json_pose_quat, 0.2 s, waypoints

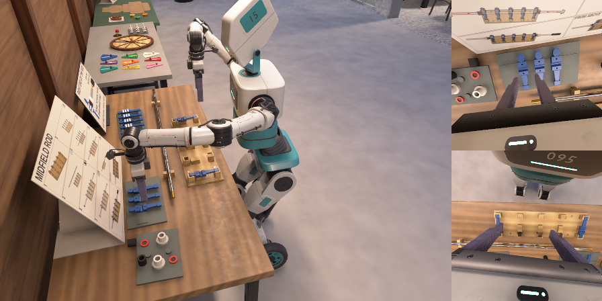R 303 -36 265, 0 0 -100, 0 100 0, 128. L 568 428 87, -1 -1 -100, 11 -99 1, 44. Base. Camera 382 1447 994, -11 -80 -59, -99 15 -2
{"right": {"position": [0.303, -0.036, 0.265], "rotation": [0.001, 0.000, 1.000, 0.000], "gripper": 0.128}, "left": {"position": [0.568, 0.428, 0.087], "rotation": [0.007, 0.998, 0.056, -0.003], "gripper": 0.044}, "base": [0.000, 0.000, 0.000]}

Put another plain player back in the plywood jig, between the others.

{"right": {"rotation": [0.000, 0.000, 1.000, 0.000]}, "left": {"position": [0.584, 0.438, 0.067], "rotation": [0.001, 0.998, 0.056, -0.001]}}
